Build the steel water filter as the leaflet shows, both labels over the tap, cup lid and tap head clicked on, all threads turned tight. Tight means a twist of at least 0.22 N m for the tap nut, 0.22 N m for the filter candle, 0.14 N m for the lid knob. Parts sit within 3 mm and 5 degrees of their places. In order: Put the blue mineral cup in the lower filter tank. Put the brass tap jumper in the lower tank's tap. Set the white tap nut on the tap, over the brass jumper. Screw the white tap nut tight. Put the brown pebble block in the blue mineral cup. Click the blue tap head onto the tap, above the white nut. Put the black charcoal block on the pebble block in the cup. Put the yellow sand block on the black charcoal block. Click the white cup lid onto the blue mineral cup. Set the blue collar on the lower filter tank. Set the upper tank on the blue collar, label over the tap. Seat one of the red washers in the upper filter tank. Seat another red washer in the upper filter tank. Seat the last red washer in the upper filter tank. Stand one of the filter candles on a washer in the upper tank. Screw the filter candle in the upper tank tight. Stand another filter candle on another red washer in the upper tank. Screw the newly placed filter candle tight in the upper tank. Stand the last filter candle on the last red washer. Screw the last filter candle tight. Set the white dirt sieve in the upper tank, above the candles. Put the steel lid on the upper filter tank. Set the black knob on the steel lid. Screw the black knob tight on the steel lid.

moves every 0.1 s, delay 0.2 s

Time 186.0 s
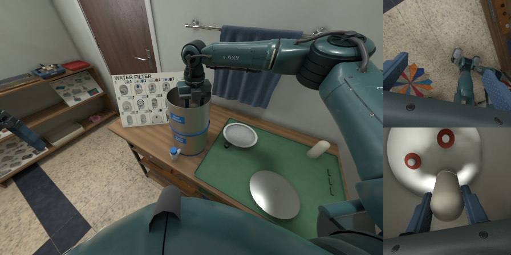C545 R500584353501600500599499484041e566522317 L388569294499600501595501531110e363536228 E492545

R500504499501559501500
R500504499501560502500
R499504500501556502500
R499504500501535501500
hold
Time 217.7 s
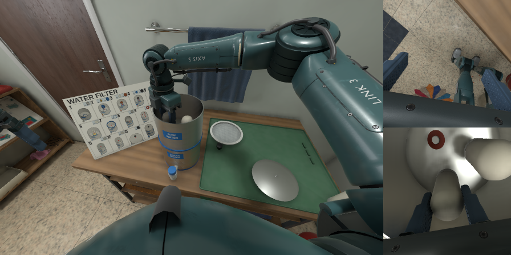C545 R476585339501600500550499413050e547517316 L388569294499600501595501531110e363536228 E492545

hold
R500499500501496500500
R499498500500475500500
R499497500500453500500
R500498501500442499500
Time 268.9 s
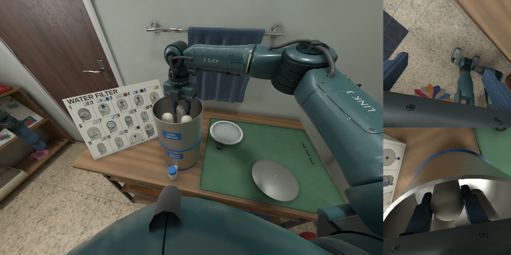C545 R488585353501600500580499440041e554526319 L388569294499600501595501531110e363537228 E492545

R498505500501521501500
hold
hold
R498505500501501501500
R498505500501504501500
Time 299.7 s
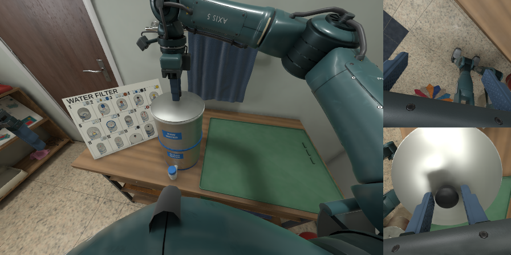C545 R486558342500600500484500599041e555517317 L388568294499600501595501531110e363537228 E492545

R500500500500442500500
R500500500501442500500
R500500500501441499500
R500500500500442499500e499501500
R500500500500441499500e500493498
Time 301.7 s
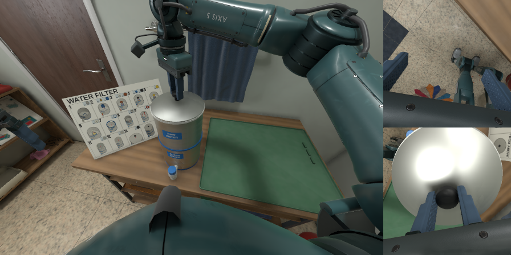C545 R486558342501600500459500591031e555515316 L388568294499600501595501531110e363537228 E492545

R500502500500555501500
R500502500500556501500
R500502500500556501500e502491496
R500502500500555501500
R500502500500556501500
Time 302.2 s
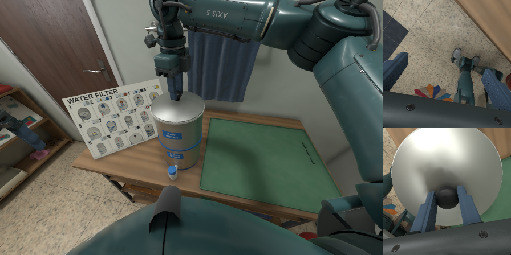C545 R486558343501600500566500575031e555511315 L388568294499600501595501531110e363537228 E492545

R500502500500556501500
R500502499500556501500
R500502499500555501500
R499502500500555501500
R499502500500556502500e499489495
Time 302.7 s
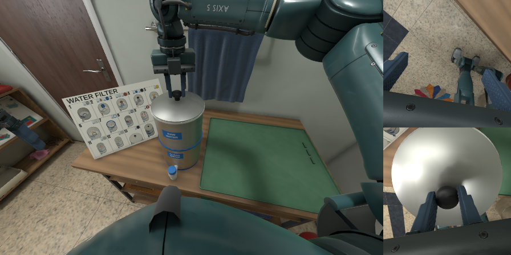C545 R486558342501600500600499493031e555506313 L388568294499600501595501531110e363537228 E492545

R499501500500556502500
R499501500500552502500
R499501500500533501500
R499501500501512501500
hold
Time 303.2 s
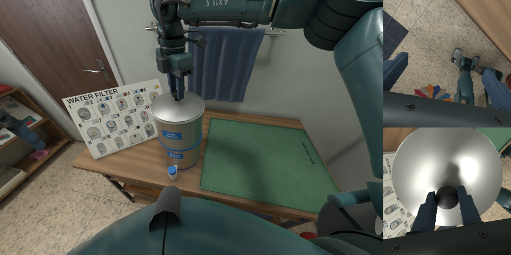C545 R486558342501600500557499418031e554502310 L388568294499600501595501531110e363537228 E492545

hold
R499501500501500501510
hold
hold
hold
R500500501500496500500
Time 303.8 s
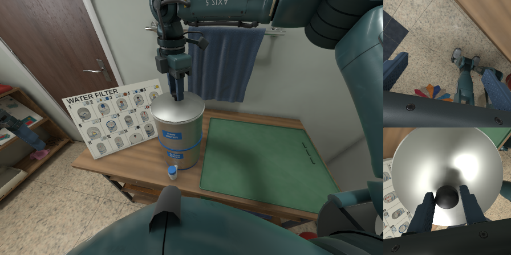C545 R486558342500600500555500417041e554502310 L388568294499600501595501531110e363537228 E492545

R500499500500477500500
R500498500500456500500
R500498500500446500500
R500500500501444499500
R500500500501444499500
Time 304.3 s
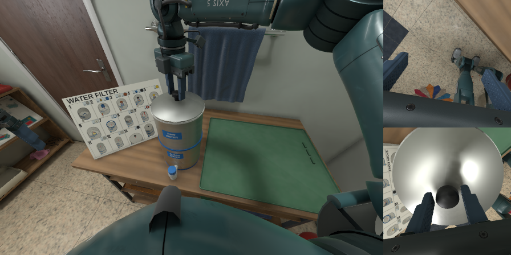C545 R486558342500600500585500447041e555505312 L388568294499600501595501531110e363537228 E492545

R500500500500445499500
R501500500500444500500
R500501500500444500500
R500500500501445499500e501505502
R500500500501445499500
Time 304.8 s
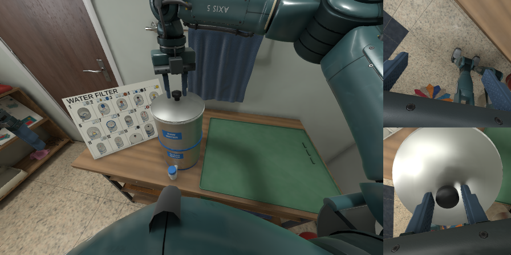C545 R486558342500600500589500546041e555510314 L388568294499600501595501531110e363537228 E492545

R500500500500444500500
R500501500500444500500
R500501500500444499500
R500500500500444499500
R500500500500444500500
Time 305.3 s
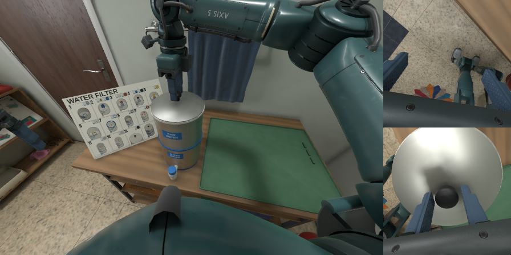C545 R486558342500600500508500600041e555514315 L388569294499600501595501531110e363537228 E492545

R500500500500444500500
R500500500500444500500
R500500500501444499500
R500500500501444500500e500502501
R500501500500444499500
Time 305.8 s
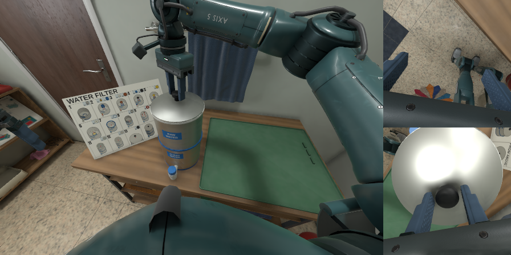C545 R486558342500600500419500558041e555517317 L388569294499600501595501531110e363537228 E492545

R500500500500445499500
R500500500500448500460
R500500500500467500500
R501500500500487500500
hold
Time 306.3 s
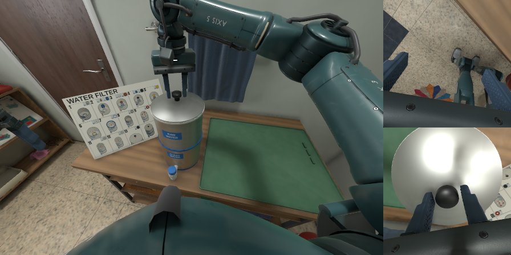C545 R486558342500600500406500466032e555519317 L388569294499600501595501531110e363537228 E492545

R500501500500504500500
R500501500500523500500
R500502500500544500500
R500502500500554500500
R500503500500556500500
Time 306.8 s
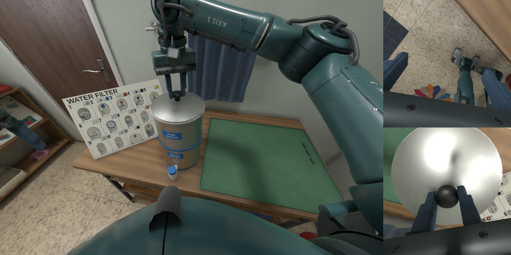C545 R486558342500600500402500482031e555519317 L388569294499600501595501531110e363537228 E492545

R500503500500556501500e501493498
R499503500500557501500
R499503500499556501500
R499503500500556501500
R499503500500556501500
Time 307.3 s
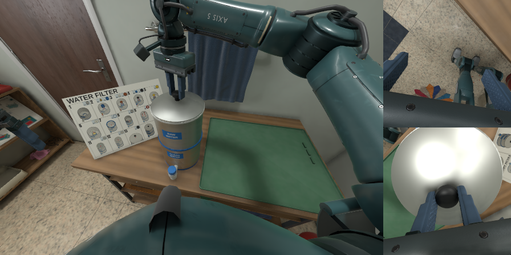C545 R486558343501600500434500575031e555515316 L388568294499600501595501531110e363537228 E492545

R499503500500556501500
R499503500500556501500
R499502500500556501500e501491497
R499502501500555501500
R499502501500556501500
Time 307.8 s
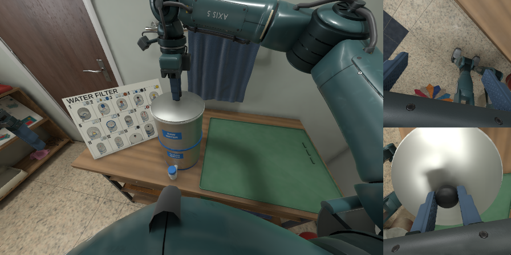C545 R486558342501600500530500595031e555512315 L388568294499600501595501531110e363537228 E492545

R499502501500556501500
R499502501500556501500
R499502501500556501500
R499502501500555501500
R499502501500555502500e501489495
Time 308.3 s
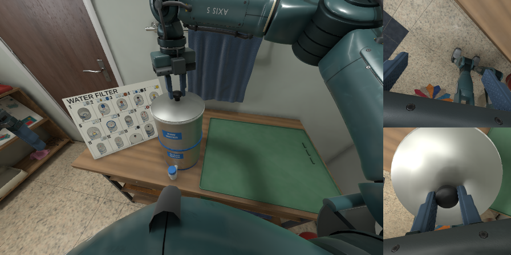C545 R486558342501600500599499513031e555508314 L388568294499600501595501531110e363537228 E492545

R499502501501555502500
R499502500501555501500
R499502500500552501500
R499502500500533501500
hold
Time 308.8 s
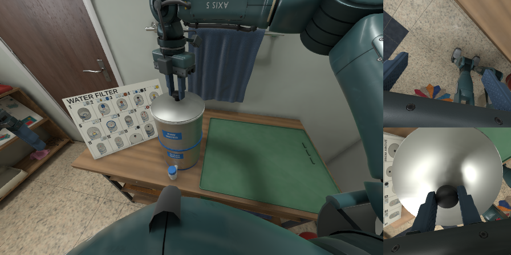C545 R486558342501600500564499423031e554503311 L388569294499600501595501531110e363537228 E492545

hold
hold
R500500500500500500500
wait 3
R500500500500500500510
hold
hold
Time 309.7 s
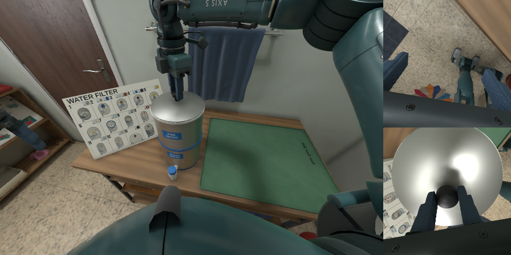C545 R486558342501600500555499417031e554502310 L388569294499600501595501531110e363537228 E492545

hold
R500500500500491501500
R500500500501470501500
R500500500501452500500
R500500500500445499500
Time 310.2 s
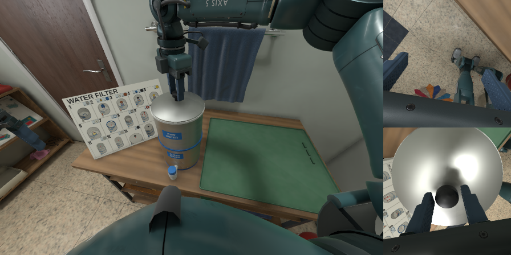C545 R486558342500600500564500423041e555503311 L388569294499600501595501531110e363537228 E492545

R500500500500445499500
R500500500500445500500
R500500500500444500500
R500500500501444500500
R500500500501444500500
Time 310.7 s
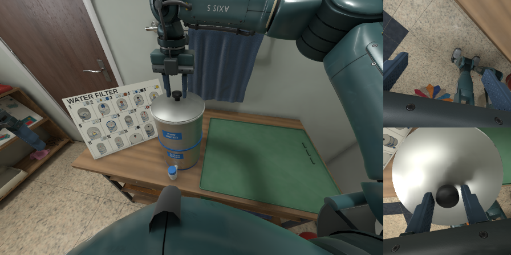C545 R486558342500600500598500522041e555509314 L388569294499600501595501531110e363537228 E492545

R500501500500445499500
R500501500500445499500
R500500500500444499500
R500500500501444500500e501503501
R500500500500445500500
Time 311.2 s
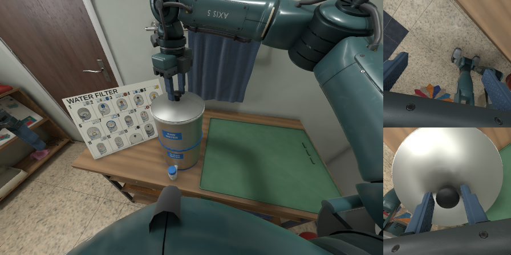C545 R486558342500600500541500591041e555513315 L388569294499600501595501531110e363537228 E492545

R500500500500445500500
R500501500500445499500
R500500500501444499500
R500500500500443500500
R500500500500444500500
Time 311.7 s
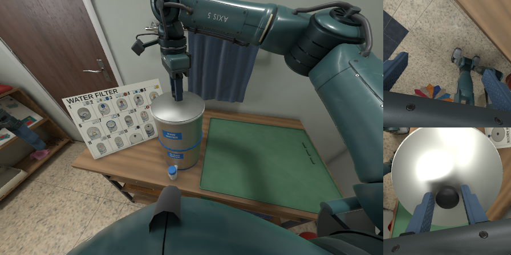C545 R486558342500600500435500576041e555516316 L388568294499600501595501531110e363537228 E492545

R500500500500445500500
R500501500501444499500
R500500500501444499500
R500500500500453499460
R500500500500474500500
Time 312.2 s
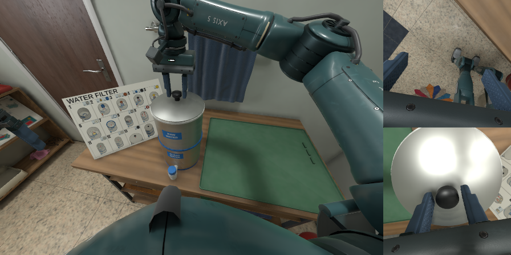C545 R486558342500600500400500494041e555519317 L388568294499600501595501531110e363537228 E492545

R500500500500492500500
R500500500
hold
hold
R500500500500509500500
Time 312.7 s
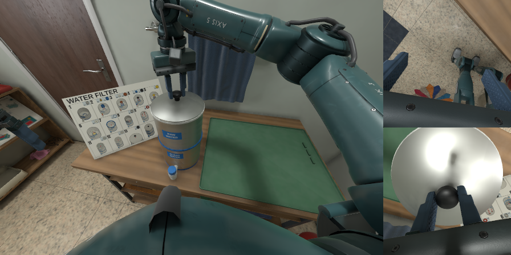C545 R486558342500600500408500461031e555520317 L388568294499600501595501531110e363537228 E492545

R500501500500530500500
R500502500500548500500e502494498
R500502500499555501500
R500502500499555501500
R500502500500556501500
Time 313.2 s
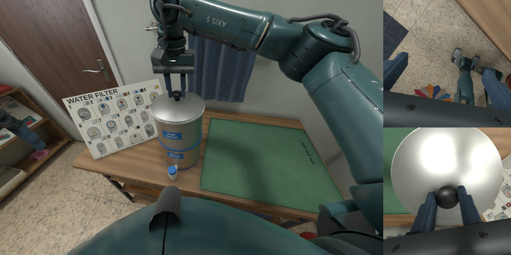C545 R486558342501600500404500529031e555518317 L388569294499600501595501531110e363537228 E492545

R500502500500556501500
R500502500500555501500
R500502500500556501500
R500502500500556501500e503492497
R500502500500556501500
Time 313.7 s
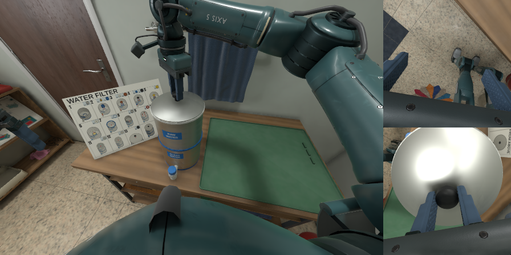C545 R486558342501600500475500597031e555516316 L388569294499600501595501531110e363537228 E492545

R500502500500556501500
R500502500500556501500
R500502500500555501500
R500502500500556501500
R500502500500556501500
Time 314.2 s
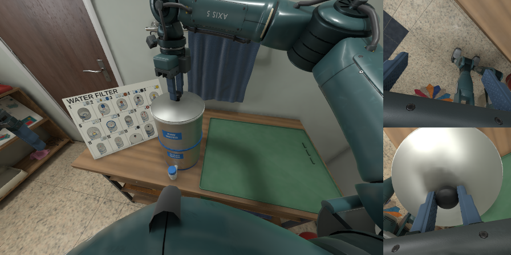C545 R486558343500600500570500571031e555512315 L388569294499600501595501531110e363537228 E492545

R500502500500556501500e501490496
R500502500500555501500
R499502500500555501500
R499502500500556501500
R499502500500555501500
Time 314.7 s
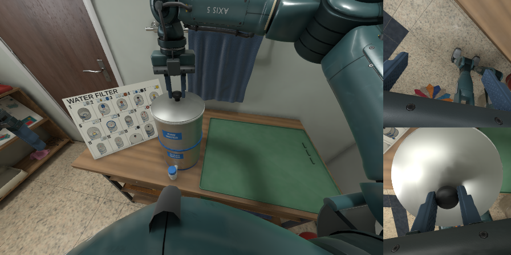C545 R486559343501600500599499487031e555507313 L388569294499600501595501531110e363537228 E492545

R499501500500556502500
R499501500500547502500
R499501500501527501500
hold
hold
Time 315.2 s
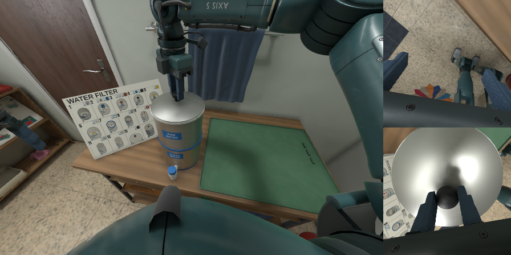C545 R486559342501600500555499417031e554504311 L388569294499600501595501531110e363537228 E492545

R499501500501499501510
hold
hold
hold
R500500500500499500500
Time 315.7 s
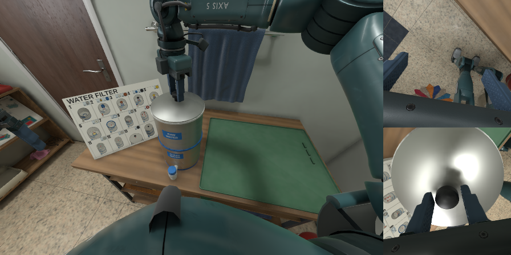C545 R486559342500600500556500417041e554504311 L388569294499600501595501531110e363537228 E492545

R500499500500482500500
R500498500500460500500
R500499500500447500500
R500500500501445499500
R500500501501445499500e501506502
R501500500500444499500
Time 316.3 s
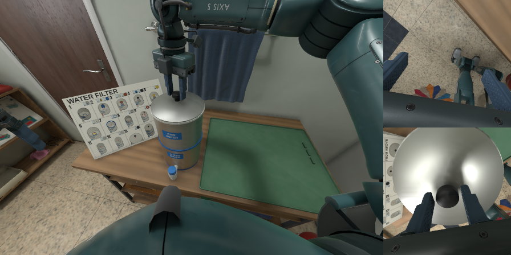C545 R486558342500600500593500462041e555507313 L388569294499600501595501531110e363537228 E492545

R501500500500444500500
R500500500500445500500
R500501500501445499500
R499500500501444499500
R500500500500444500500
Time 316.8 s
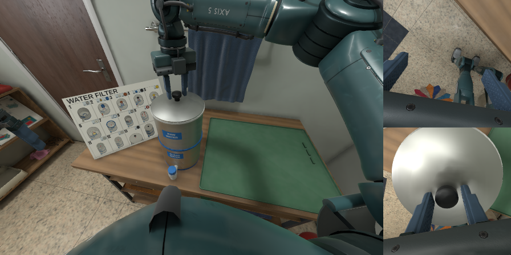C545 R486558342500600500574500567041e555511315 L388568294499600501595501531110e363537228 E492545

R500501500500445500500
R500501500500445499500
R500500500500444499500
R500500500500444500500e500503501
R501500500500444500500
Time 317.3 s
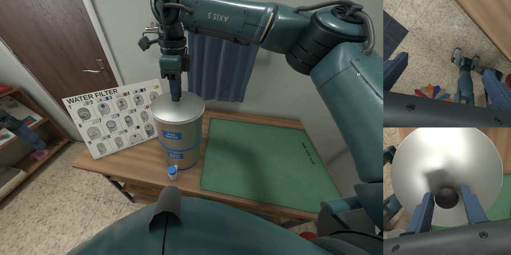C545 R486558342500600500481500598041e555515316 L388568294499600501595501531110e363537228 E492545

R500500500501445500500
R500500500501444499500
R500500500500444499500
R500500500500444499500
R500501500500444500500
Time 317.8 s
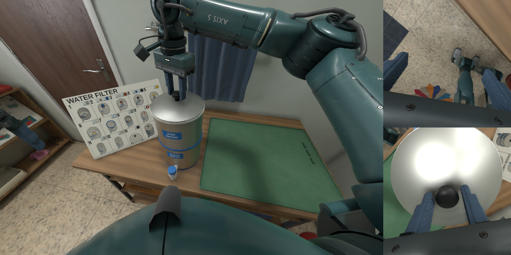C545 R486558342500600501410500544041e555518317 L388568294499600501595501531110e363537228 E492545

R500500500500446500460
R500500500500463500500
R500500500500484500500
hold
R500501500500501499500
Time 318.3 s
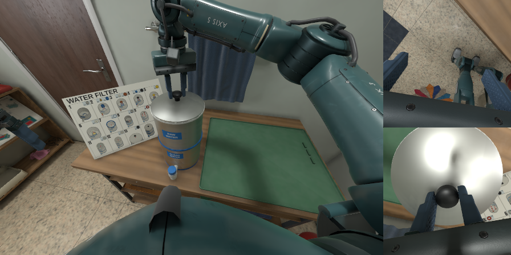C545 R486558342500600500408500462031e555520317 L388568294499600501595501531110e363537228 E492545

R500501500500519499500
R500502500500541500500
R500503500500553500500
R500503500500555500500e502493498
R500503500499556500500
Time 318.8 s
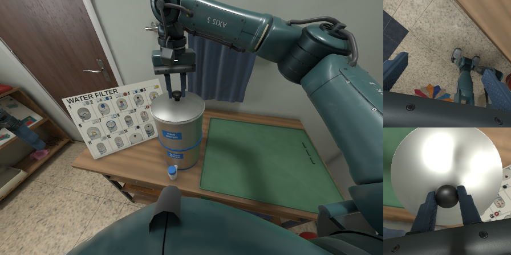C545 R486558342500600500400500499031e555519317 L388568294499600501595501531110e363537228 E492545

R500503500499556501500
R499503500500556501500
R499503500499556501500
R499503500500556501500
R499503500500556501500
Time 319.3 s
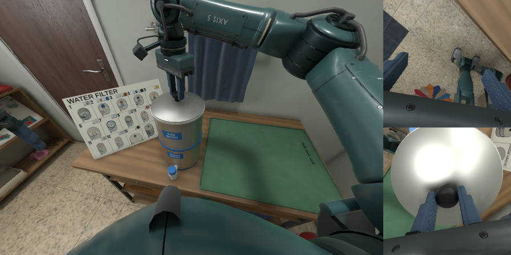C545 R486558342500600500447500585031e555516316 L388569294499600501595501531110e363537228 E492545

R499503501500557501500e501492497
R499503501500556501500
R499503501500557501500
R499503501500557501500
R499502501500556501500
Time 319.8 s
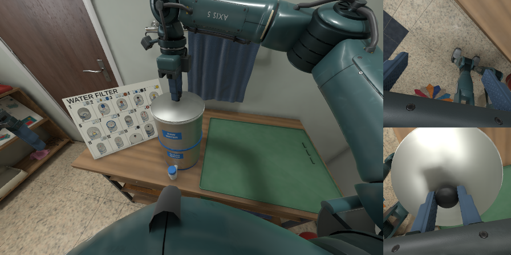C545 R486558342501600500545499589031e555512315 L388568294499600501595501531110e363537228 E492545

R499502501500555501500
R499502501500556502500
R499502501500557502500
R499502501500557502500e500490496
R499502501500557502500
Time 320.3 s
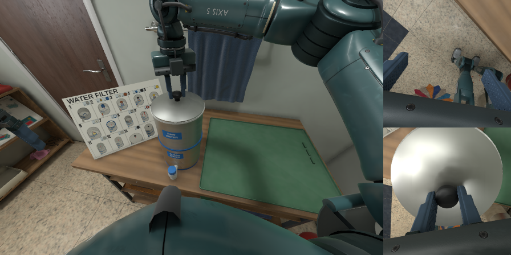C545 R486558342501600500600499508031e555509314 L388568294499600501595501531110e363537228 E492545

R499502501500556502500
R499502501500555502500
R499502501500538501500
R499502501501516501500
R500502501501503501500
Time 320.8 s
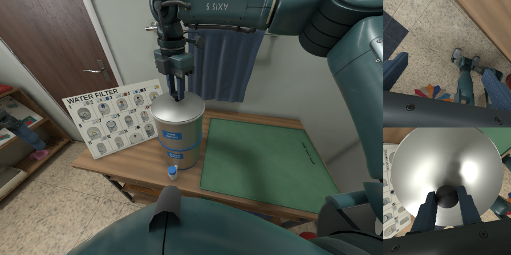C545 R486559342501600500561499421031e554504312 L388568294499600501595501531110e363537228 E492545

hold
R500500500500500500500
hold
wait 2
R500500500500500500510
hold
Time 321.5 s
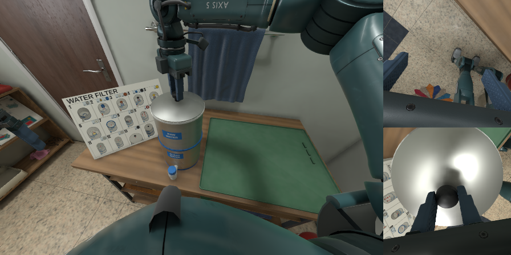C545 R486559342501600500556499417031e554504311 L388568294499600501595501531110e363537228 E492545

hold
hold
hold
R500500501501486501500
R500500501501464501500
R500500500500449500500
